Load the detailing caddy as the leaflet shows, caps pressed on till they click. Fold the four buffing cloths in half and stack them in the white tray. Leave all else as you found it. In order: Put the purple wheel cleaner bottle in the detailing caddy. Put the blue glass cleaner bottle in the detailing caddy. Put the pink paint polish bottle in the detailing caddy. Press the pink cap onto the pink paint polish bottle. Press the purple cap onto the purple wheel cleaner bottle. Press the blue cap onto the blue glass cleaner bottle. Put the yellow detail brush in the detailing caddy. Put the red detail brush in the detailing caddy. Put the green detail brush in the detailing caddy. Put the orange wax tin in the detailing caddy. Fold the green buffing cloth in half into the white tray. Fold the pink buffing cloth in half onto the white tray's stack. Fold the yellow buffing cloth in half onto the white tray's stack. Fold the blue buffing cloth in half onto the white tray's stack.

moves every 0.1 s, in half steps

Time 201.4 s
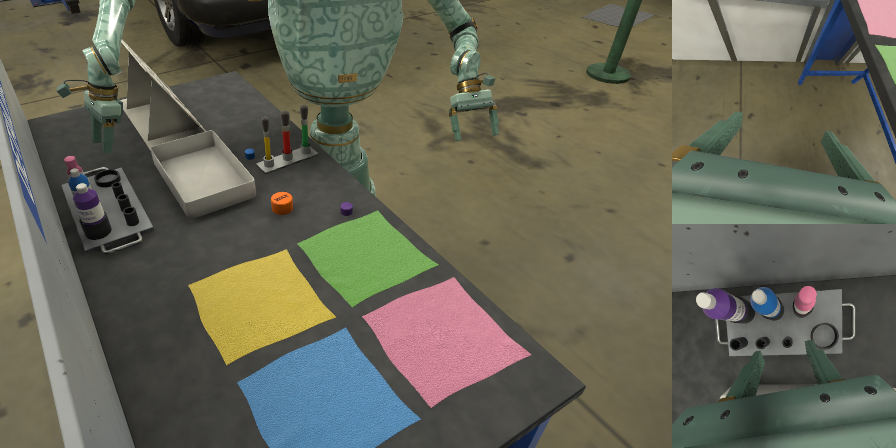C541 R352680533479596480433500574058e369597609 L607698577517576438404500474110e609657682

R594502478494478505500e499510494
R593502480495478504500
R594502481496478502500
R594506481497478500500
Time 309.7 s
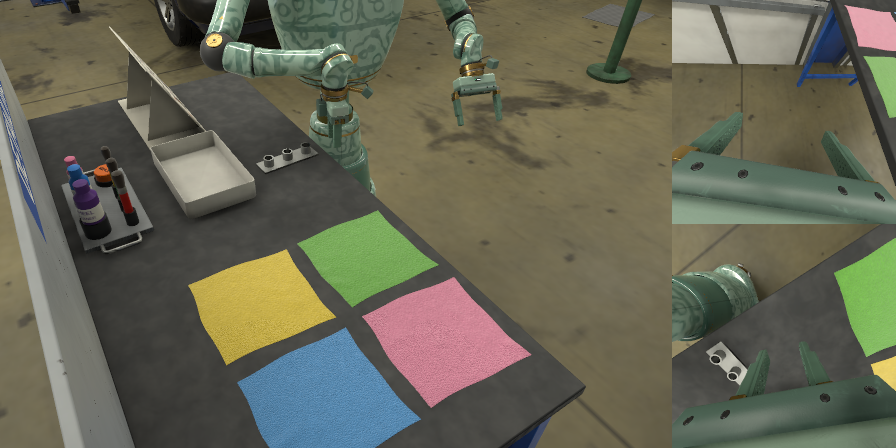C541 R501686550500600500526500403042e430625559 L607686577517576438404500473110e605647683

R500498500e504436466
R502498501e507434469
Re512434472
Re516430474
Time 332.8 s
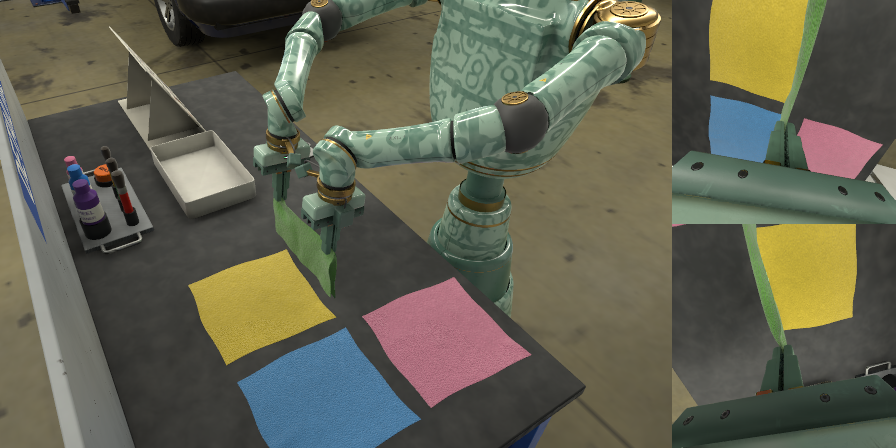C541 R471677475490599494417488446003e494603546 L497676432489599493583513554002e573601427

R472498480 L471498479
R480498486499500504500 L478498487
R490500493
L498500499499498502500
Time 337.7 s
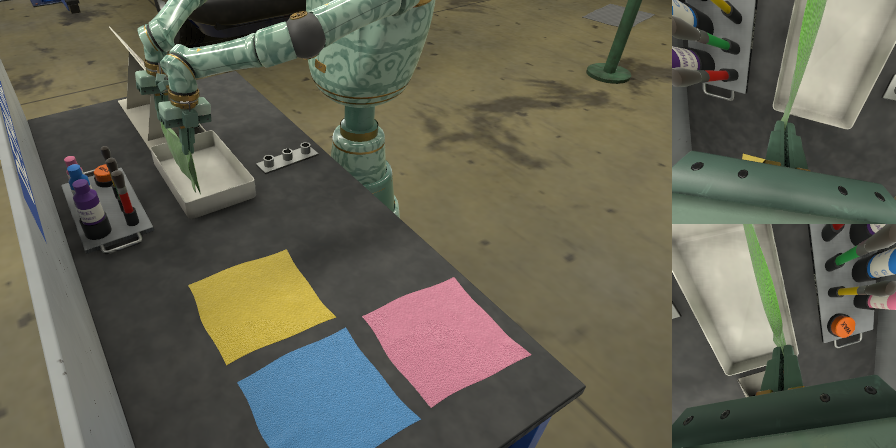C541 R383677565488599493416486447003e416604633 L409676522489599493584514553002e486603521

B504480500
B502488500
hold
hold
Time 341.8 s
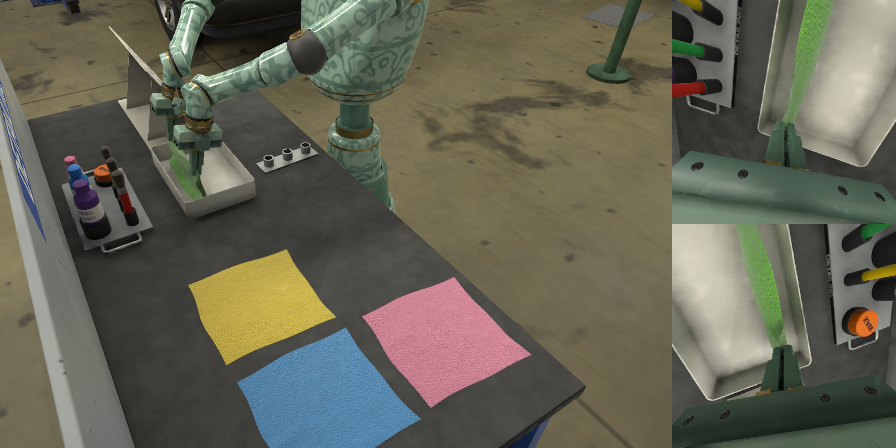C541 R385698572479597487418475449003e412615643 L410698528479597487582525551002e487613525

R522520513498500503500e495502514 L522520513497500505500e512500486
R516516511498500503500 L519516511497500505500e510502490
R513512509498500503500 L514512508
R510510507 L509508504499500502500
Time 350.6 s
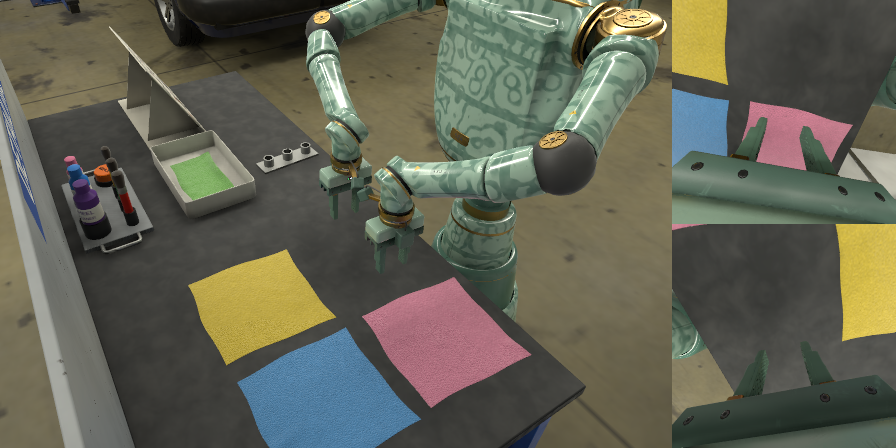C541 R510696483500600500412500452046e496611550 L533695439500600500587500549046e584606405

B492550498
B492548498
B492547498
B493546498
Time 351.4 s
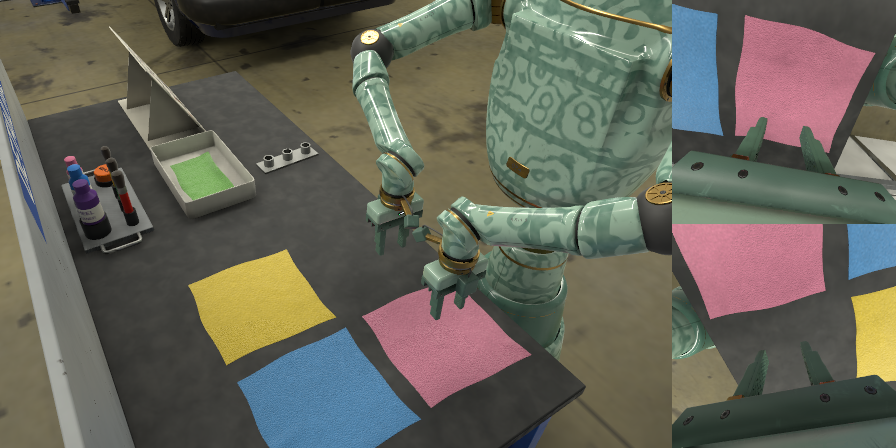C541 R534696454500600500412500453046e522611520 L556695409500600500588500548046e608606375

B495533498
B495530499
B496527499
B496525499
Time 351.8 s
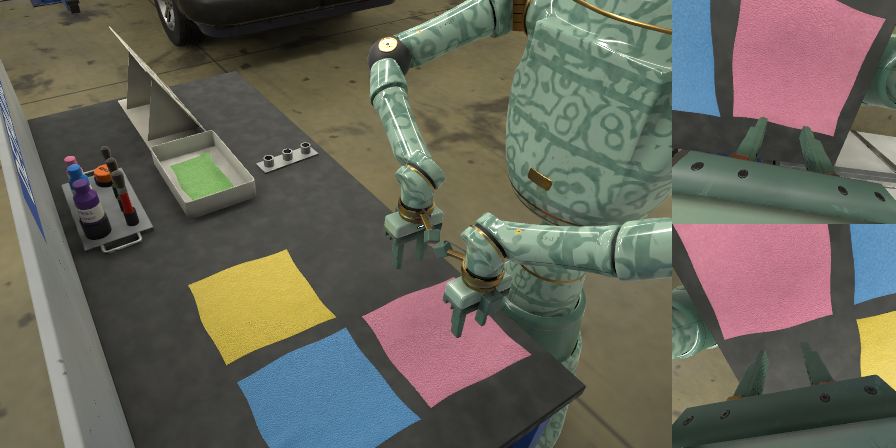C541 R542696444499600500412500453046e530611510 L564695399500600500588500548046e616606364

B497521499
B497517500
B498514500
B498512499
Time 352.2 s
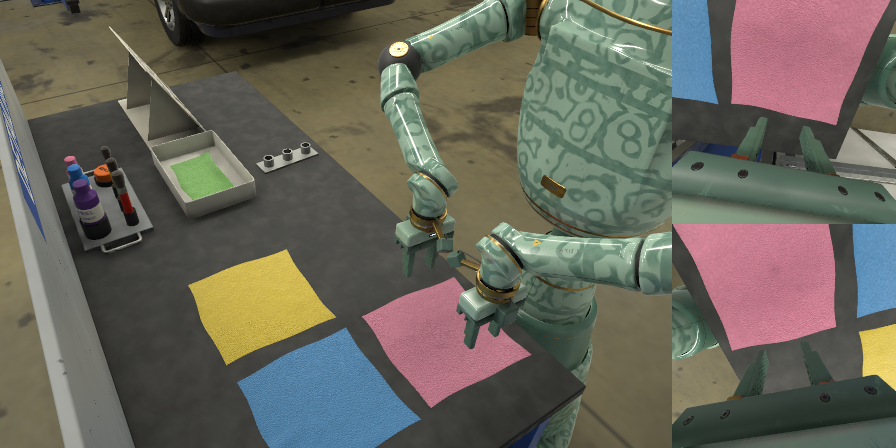C541 R546696438499600500412500453046e535611504 L568695393500600500588500548046e621606358

B499508499
B499504500
hold
hold
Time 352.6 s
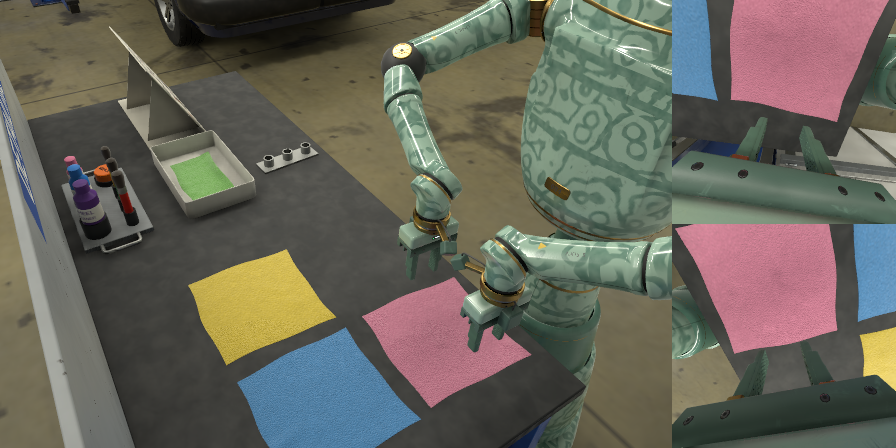C541 R548696437499600500412500453046e537611502 L570695392500600500588500547046e622606356

hold
hold
R501532506 L502532504
R500566510 L503566510
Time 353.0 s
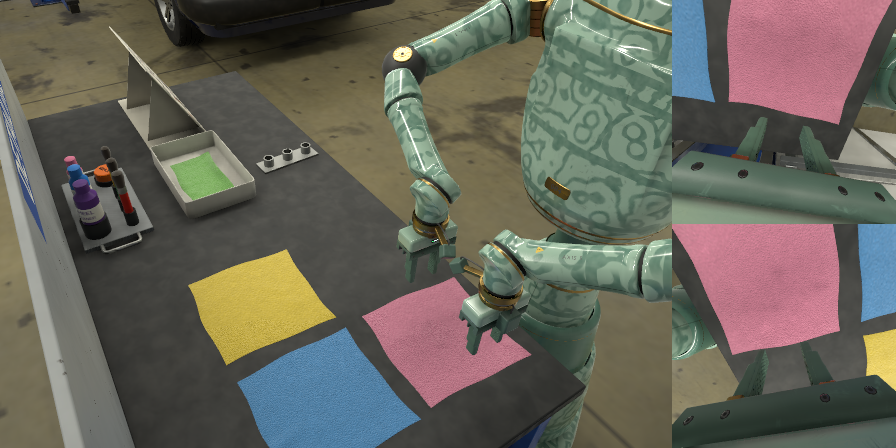C541 R548701438500600500412500453046e537612502 L570700393500600500588500547046e622608357

R501580513500498500500 L504580512500498500500
R501578513 L502578511
R502578511 L502578511
R502572511500498500500 L504572512
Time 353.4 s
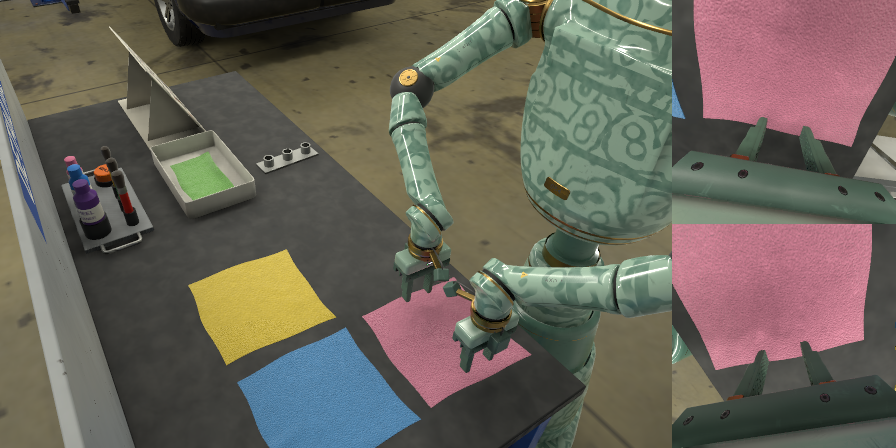C541 R548716440500600500412500452046e542623502 L570715395501600500588499548046e620619363

R501544508 L503542507
hold
hold
hold
L502500501
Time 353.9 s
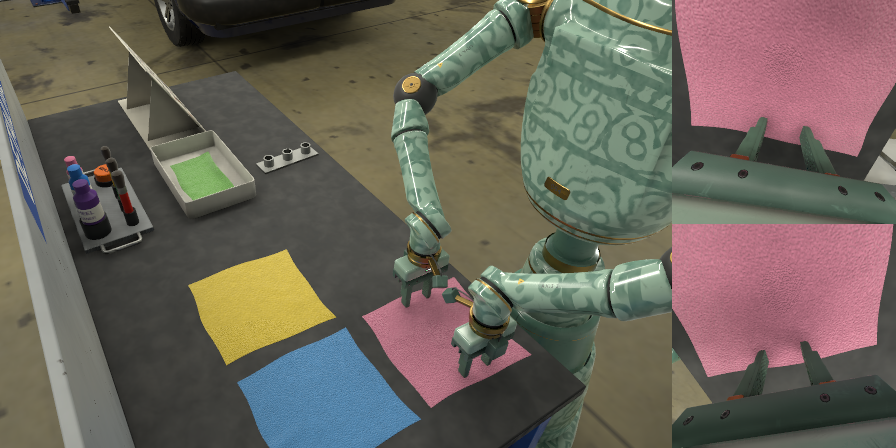C541 R548722441500600500413500451046e544627501 L570721396500600500588500548046e620623366

R499502502 L499502502
R500504500 L500504500
R500504500 L502504501
R500504500 L502504501
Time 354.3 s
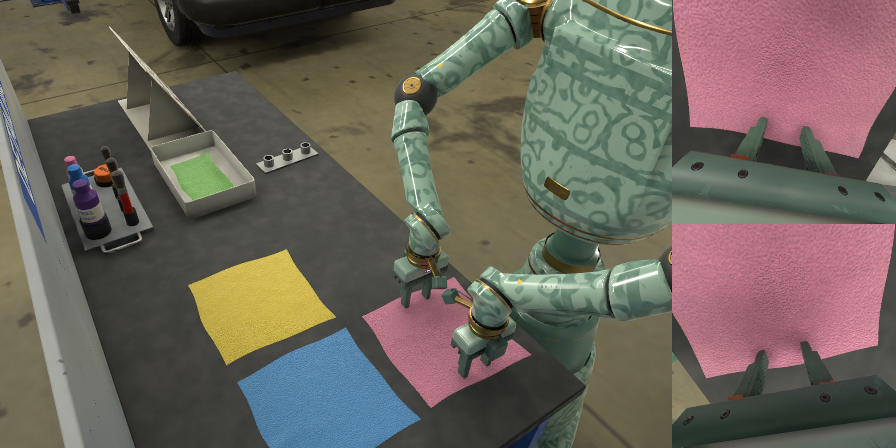C541 R548722441500600500413500451046e545627501 L570722396500600500588500548046e620623366

R500504500 L500504500
R502504501 L500504500
R502504501 L500504500
R502504501 L500504500
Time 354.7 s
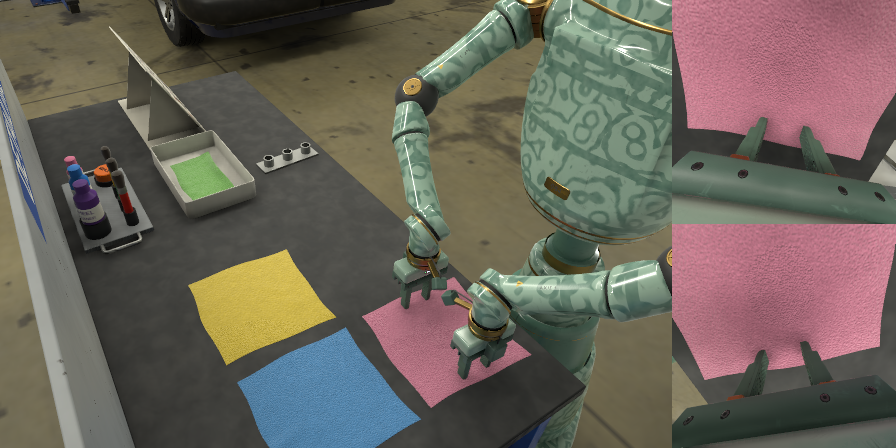C541 R548723441500600500413500451045e545628501 L570723396500600500588500548046e620624367

L502506501
hold
R500506500
L502504501
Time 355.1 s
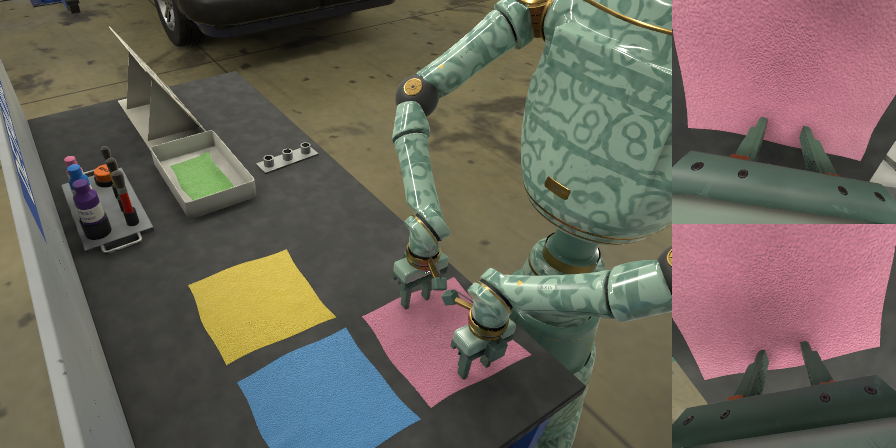C541 R548723441500600501413500451046e545628501 L570723396500600500588501548046e620624367

R502504501
hold
hold
R500504500498500499490 L502504501501500498490
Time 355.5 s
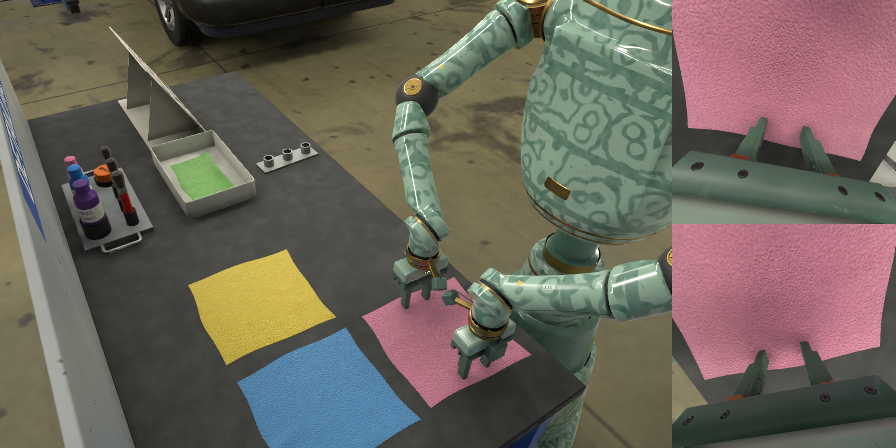C541 R548723441500600501413500451045e545628501 L570723396500600500588501548046e620624367

R500504500498500499490 L502504501501500498490
hold
R499504502499500502503 L502504501
R499504502499500502495 L502504501501500498494
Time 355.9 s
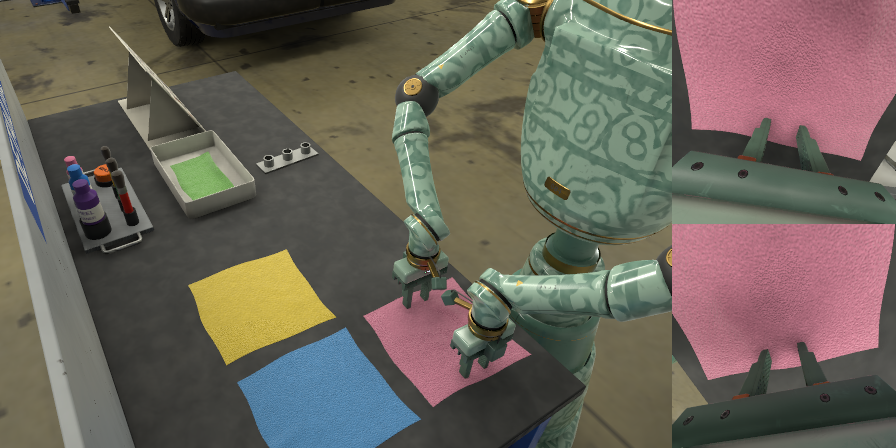C541 R548723441500600500413500451039e545628501 L570723396500600500588500548037e620624367

hold
hold
L503506502
R497504500500500500490 L503506502500500500492
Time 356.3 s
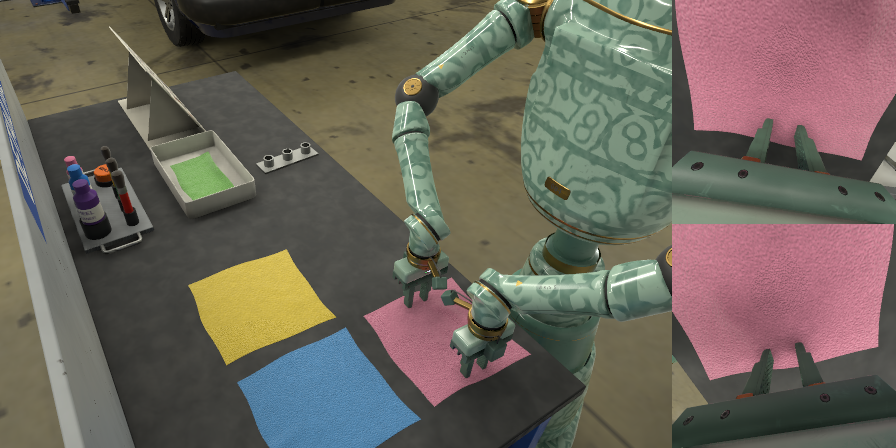C541 R548723441500600500413500451023e545628501 L570723396500600499588501548024e620624367

R497504500500500500490
R497504500499500502503
hold
R499504502500500500490 L504504501501500498492
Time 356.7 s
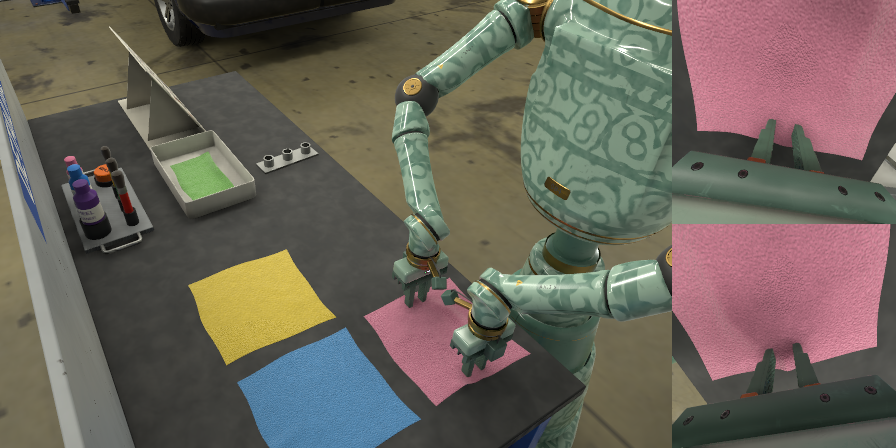C541 R548723441500600500413500451025e545628501 L570723396499600499588501548017e620624367

R500504503500500500490
hold
hold
R499504502502500501495 L502506501501500498494
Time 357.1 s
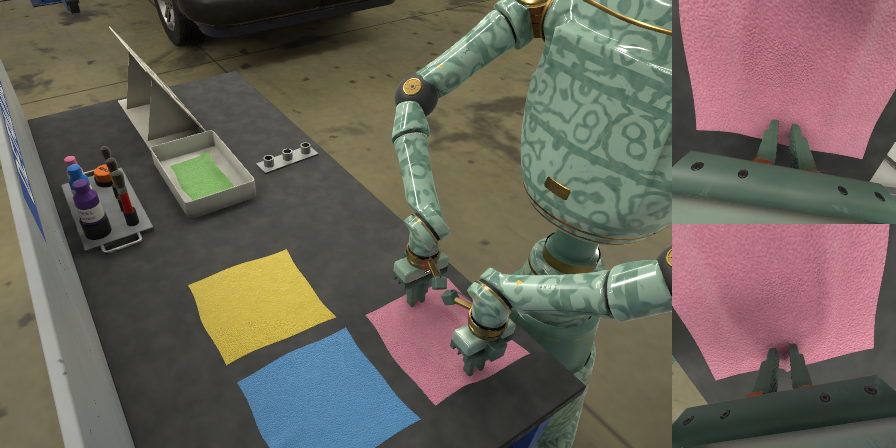C541 R548723441500600500413500451016e545628501 L570723396500600499588501548011e620624367

hold
hold
L503504500
hold
R497506500
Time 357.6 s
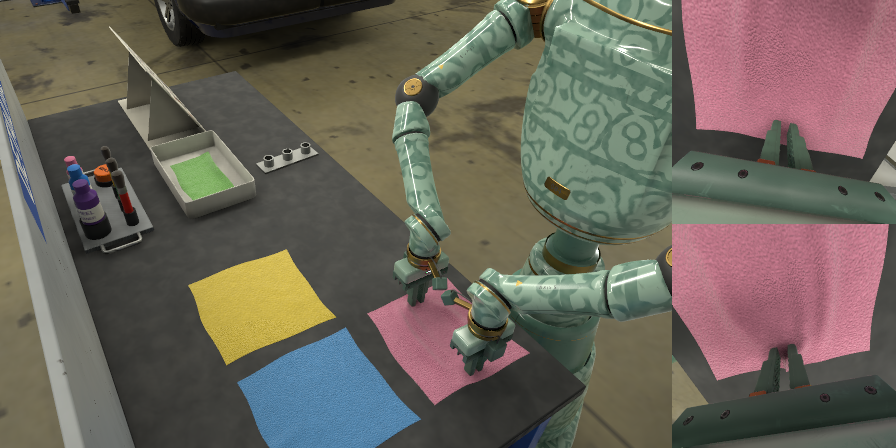C541 R548723441500600500413500451012e545628501 L570723396500600500588500548011e620624367

R499506502500502500494 L504504501500500500495
R499504502500502500494 L502506501500500500495
hold
hold
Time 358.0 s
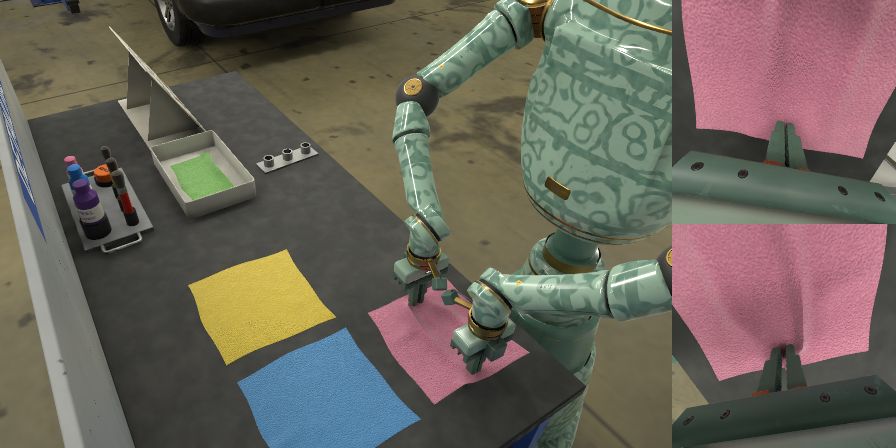C541 R548723441500600500413500452008e545628501 L570723396500600499588501548002e620624367

L503504500
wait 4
R499506502
L503506500
hold
R499504502
hold
L503504500
hold
hold
hold
L503506500
hold
R499506502
hold
L503504500
R499504502
L503506500
hold
hold
L503504500
hold
hold
L503506500
hold
R499506502
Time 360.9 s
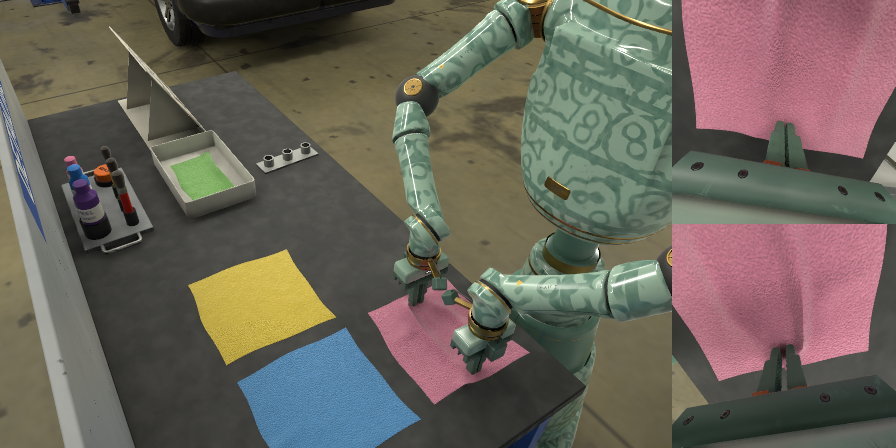C541 R548723441500600500413500452008e545628501 L570723396499600499588501548002e620624367

L503504500
hold
R499504502
L503506500
hold
hold
L503504500
hold
hold
L503506500
hold
R499506502
L503504500
hold
R499504502
L503506500
hold
hold
L503504500
hold
hold
L503506500
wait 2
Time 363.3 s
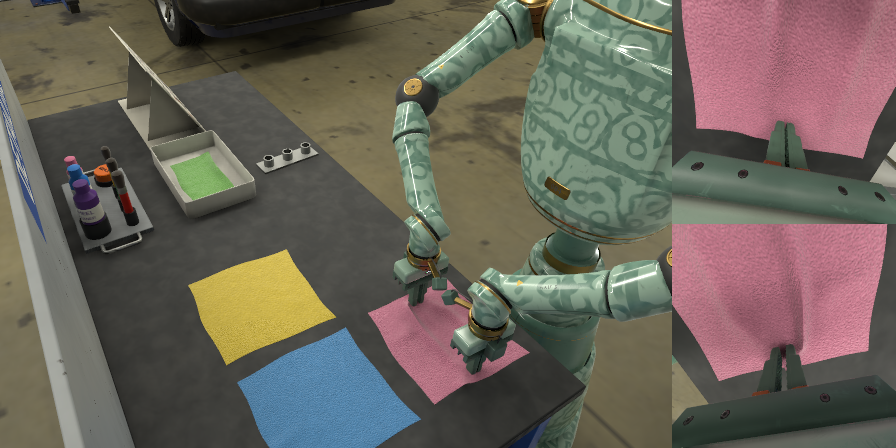C541 R548723441500600500412500452008e545628501 L570723396499600499588501548002e620624367

L500494500
L503490500501500498540
L501488498501498498540
L500488500500498500540
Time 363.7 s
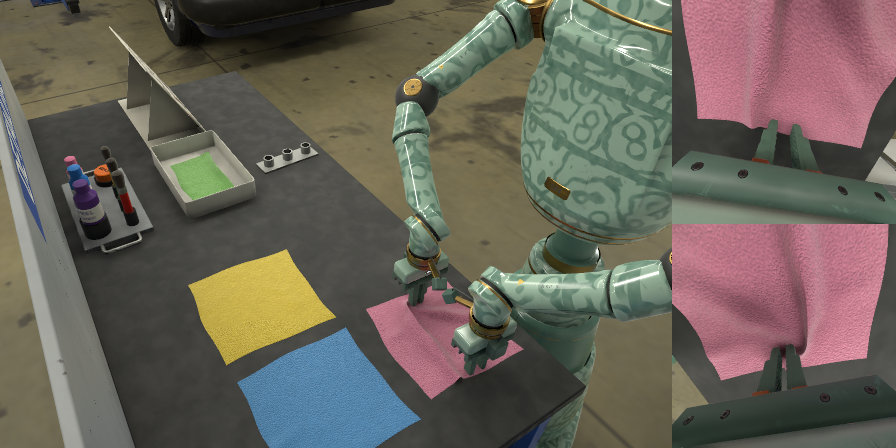C541 R548723441500600500412500452008e545628501 L570721396500600500587500548034e620623366

L499490502500500500526
hold
hold
hold
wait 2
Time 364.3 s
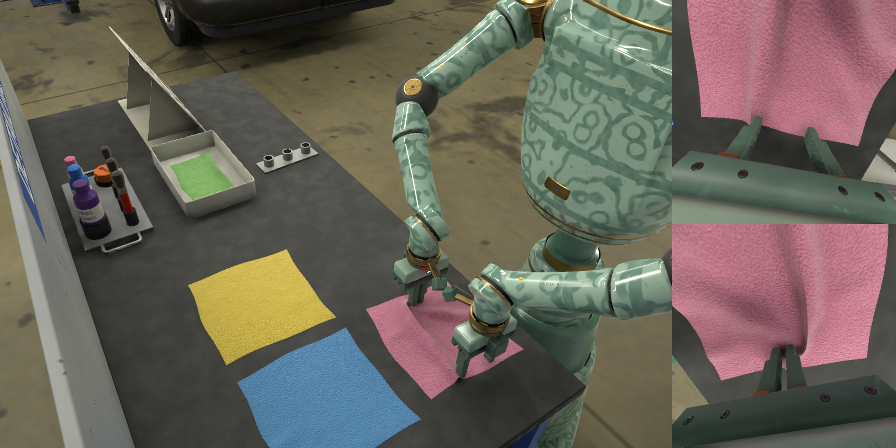C541 R548723441500600500412500452008e545628501 L570720396500600500587500548060e620623365

R499502502 L495500507500500500490
R499500502 L490500515
R499496502 L490502515
R499494502 L492502511
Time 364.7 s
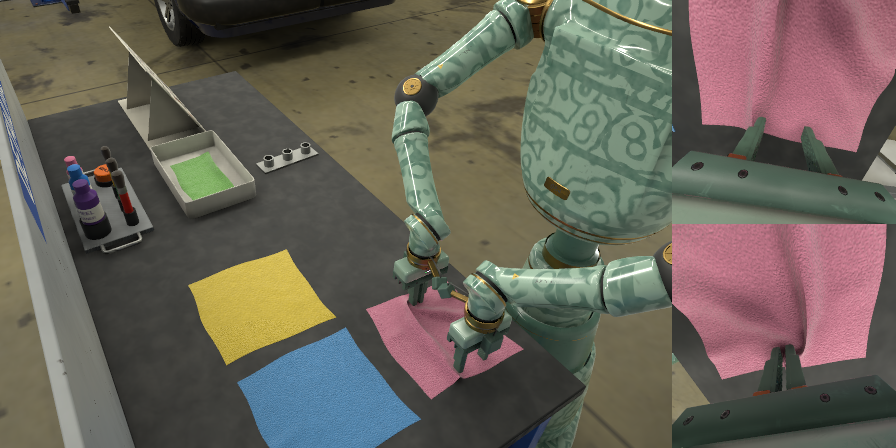C541 R548722441500600500412500452006e545627501 L568720398500600500587500549050e619623367

L495504507
L498506503
L500506500
hold
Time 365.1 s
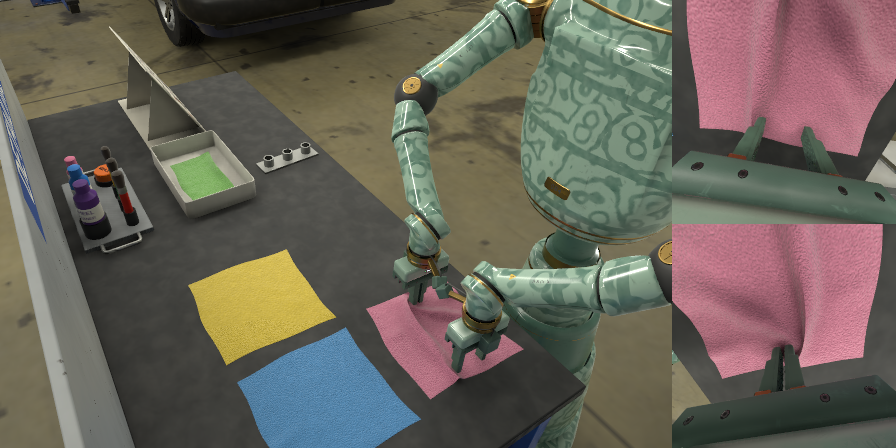C541 R548722441500600500412500452005e545627501 L568721399500600500587500548050e618624368

hold
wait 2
L500502500
L500504500
L502506501
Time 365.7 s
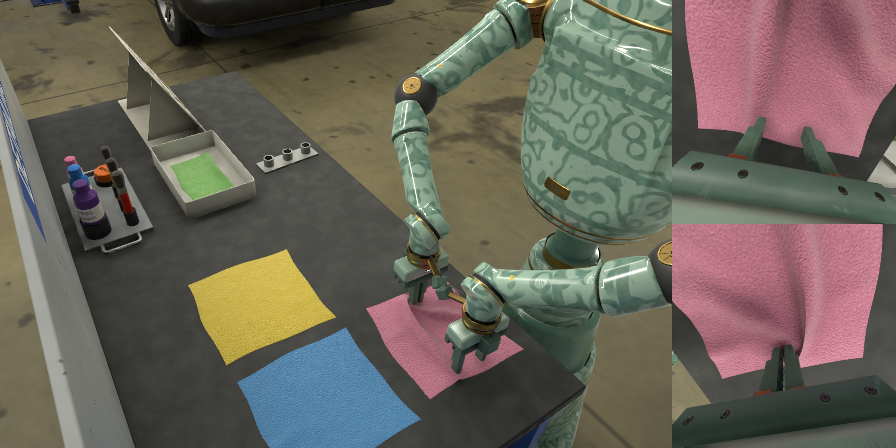C541 R548722441500600500412500452005e545627501 L568722399500600500587500548050e618624369

L502506501
L499506502
L499506502
hold
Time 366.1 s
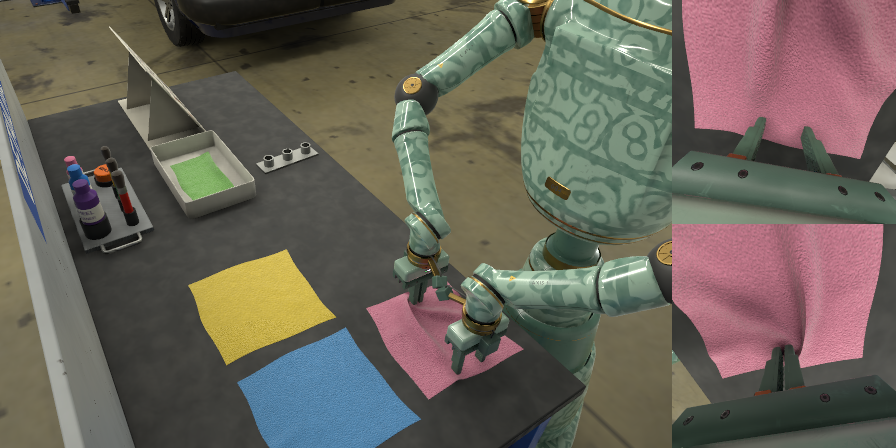C541 R548722441500600500412500452005e545627501 L568723399500600499587500549050e618625369

hold
R499502502500500500500
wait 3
L502504501
hold
hold
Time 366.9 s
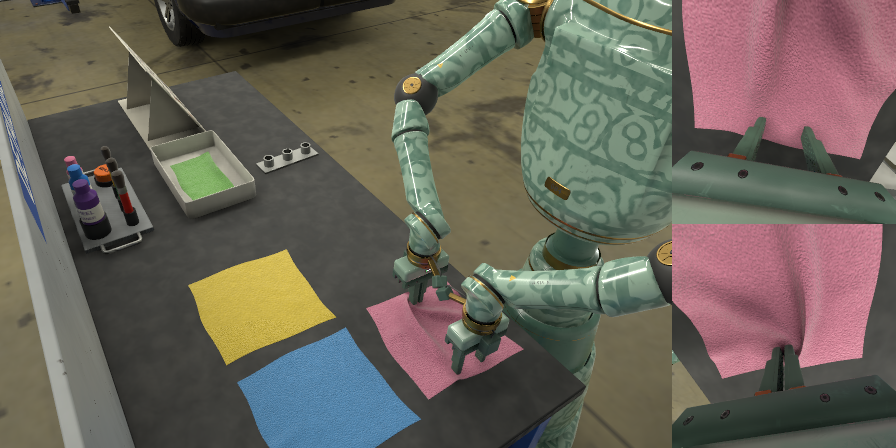C541 R548722441500600500412500452004e545627502 L568723399500600499587500548050e618625369

hold
L499504502501500498494
hold
L502506501500500500490
hold
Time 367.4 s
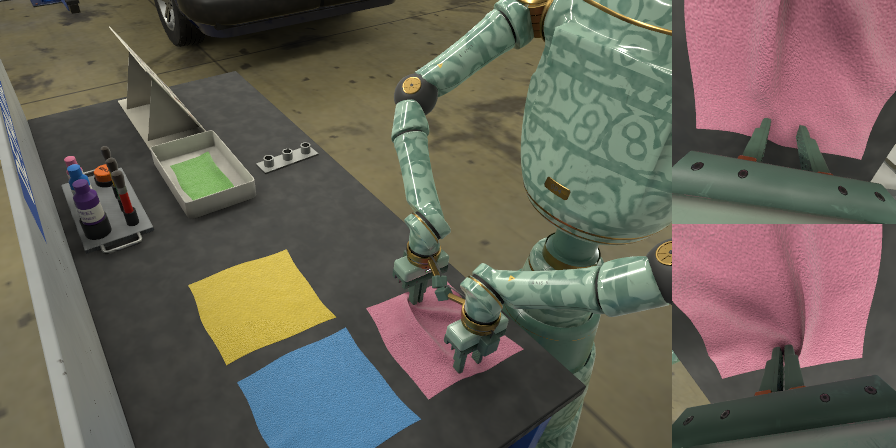C541 R548722441500600500412500452004e545627502 L567723399500600499587501549037e618625369

L503504502501500498509
hold
hold
hold
L502506501501500498495
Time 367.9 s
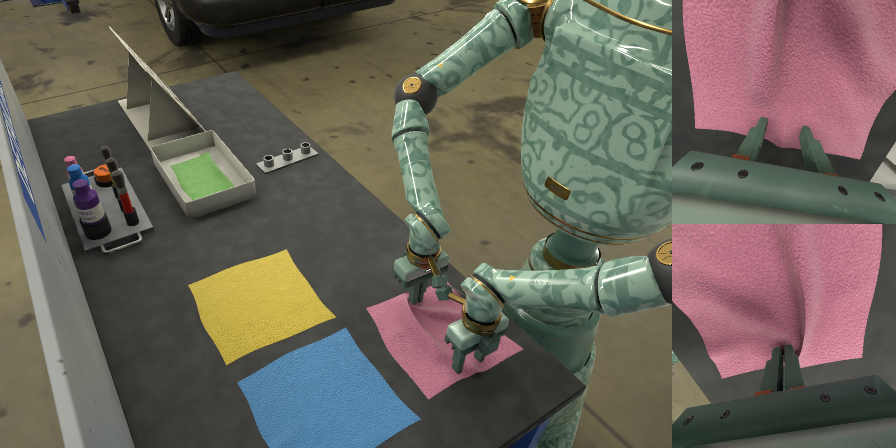C541 R548722441500600500412500452004e545627502 L568723399500600499587500549045e618625369

hold
hold
hold
L503506502501500498496
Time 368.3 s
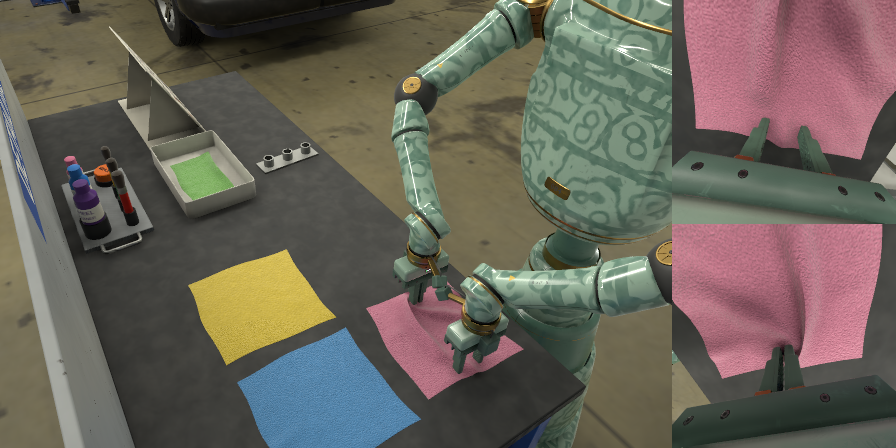C541 R548722441500600500412500452004e545627502 L568723399500600499587501549041e618625369

hold
L503504502501500498495
L503506502
L505506503501500498495
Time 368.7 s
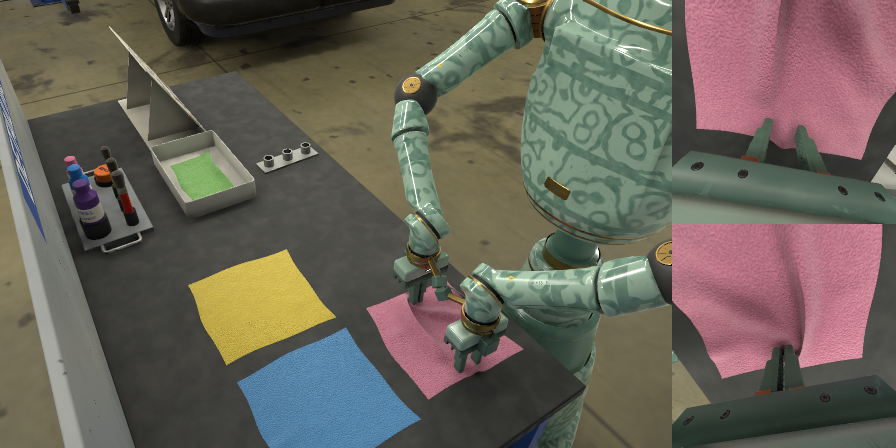C541 R548722441500600500412500452004e545627502 L567723399500600499587501549033e618625369

hold
L505506503501500498495
hold
L505506503501500498495
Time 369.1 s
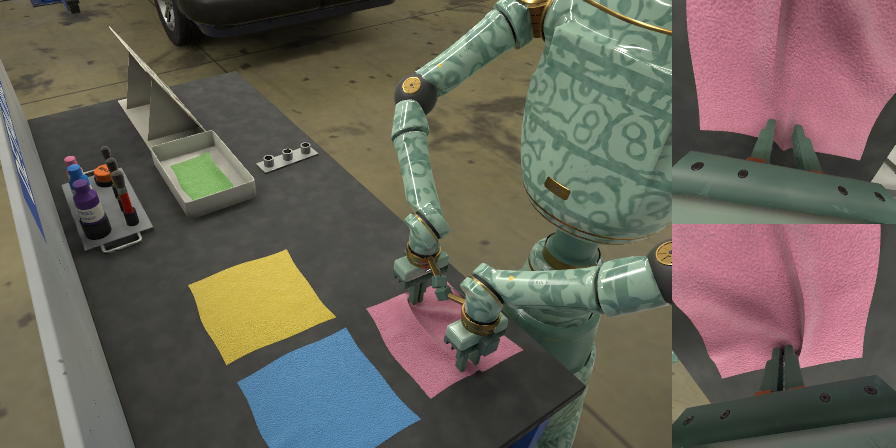C541 R548722441500600500412500452004e545627502 L567723399500600499587501549024e618625369

hold
L503506502501500498495
hold
L505506503501500498495
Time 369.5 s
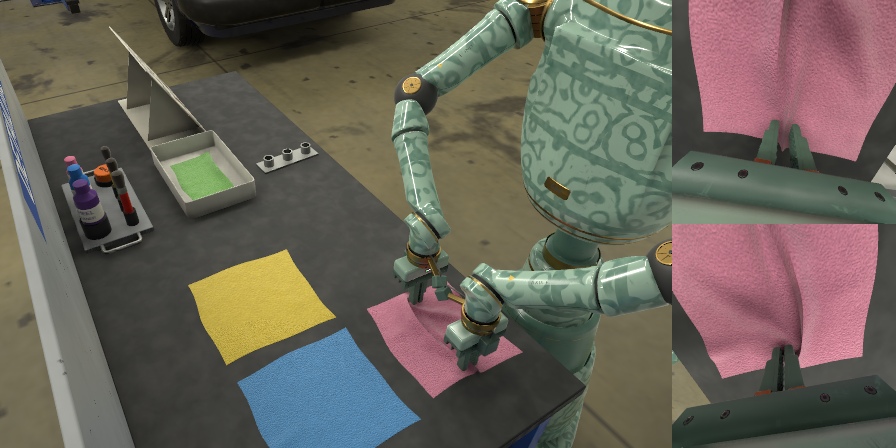C541 R548722441500600500412500452004e545627502 L567723399500600499587501548016e618625369

hold
L506506502501500498494
L506506502501500498494
hold
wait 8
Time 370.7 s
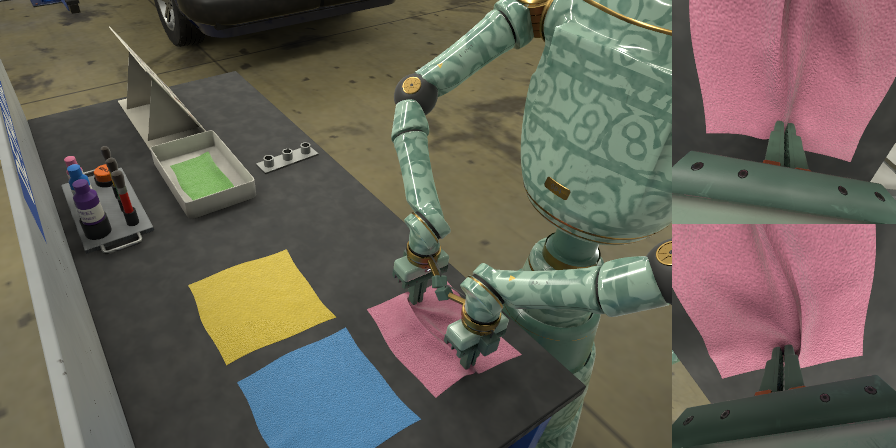C541 R548722441500600500412500452004e545627502 L568723399500600500588500548003e618625369

hold
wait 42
R500488503 L504492501
R500470503 L503474500
R499450502500500500495 L501452498500502500500
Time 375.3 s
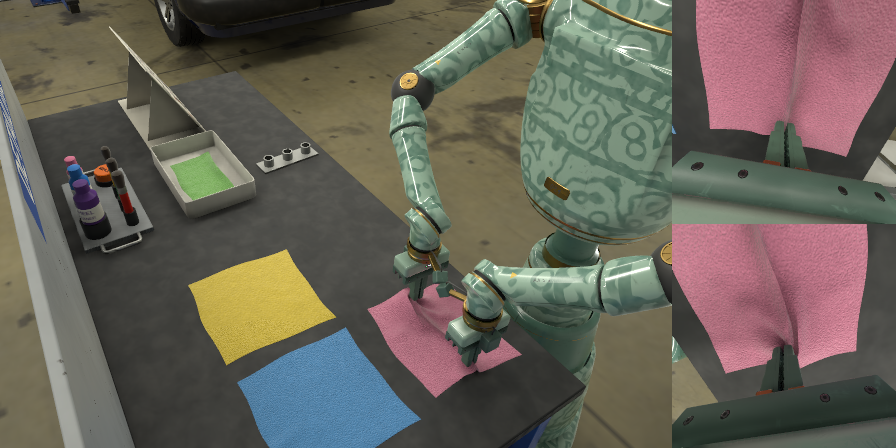C541 R548719441500600500412500452003e543625503 L568720399500600500587500548003e619624368

R499438502502502501500 L501438498
R498434499 L500432497
R496434499 L500434497501502498500
R491434499499500502500 L495434497500502500500
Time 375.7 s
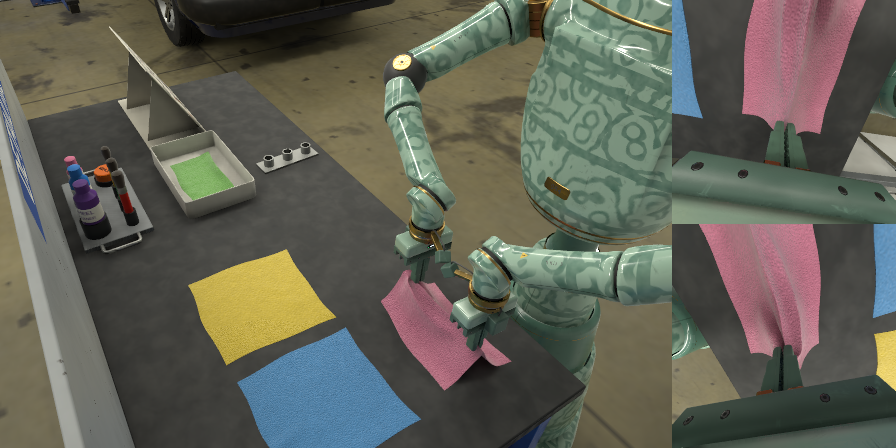C541 R547703441499600500412499453002e539617505 L568704398500600500588500547003e619615362

R486434495 L489434495499500502500
R480438493499500502500 L483436493499500502500
R472442490498500503500 L476440488499500502500
R465446487499500504500 L467444484498500503500
